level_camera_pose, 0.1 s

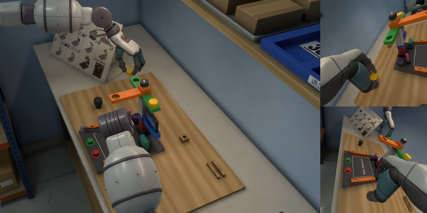R -106 910 836, 1 100 -1, 16 1 99, 38, tips 21 18 153, 21 98 154, 9 54 93. L -105 871 1260, 3 100 -1, -96 3 28, 25, tips 21 -34 153, 30 -79 155, 6 -79 154. Base. Camera 1057, 2 65 76, 100 -3 0
R474727459501600499516501599038t500500500i500500500m500500500 L474718565503600499404503528025t500500500i500500500m500500500 B500500500

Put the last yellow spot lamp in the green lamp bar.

R474727459500600499516500599038i500499500 L477708557504600500402504521010t502485496i499511497m500505498
